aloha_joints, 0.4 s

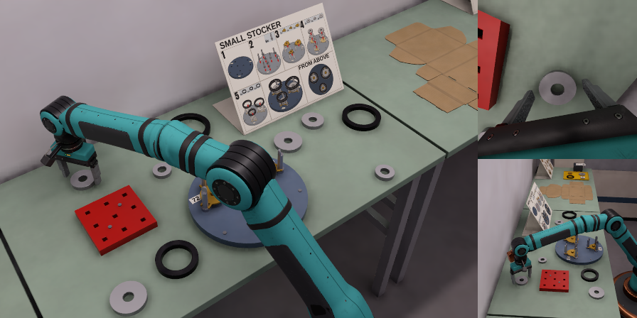R joints -44 32 69 0 78 77, 711 633 825, 0 0 -100, 53 85 0, 93. Camera -428 429 1899, 70 -16 -69, -24 -97 -2
[-0.772, 0.566, 1.202, -0.004, 1.369, 1.337, 0.85]

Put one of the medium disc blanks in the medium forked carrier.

[-0.773, 0.569, 1.214, -0.004, 1.355, 1.338, 0.49]
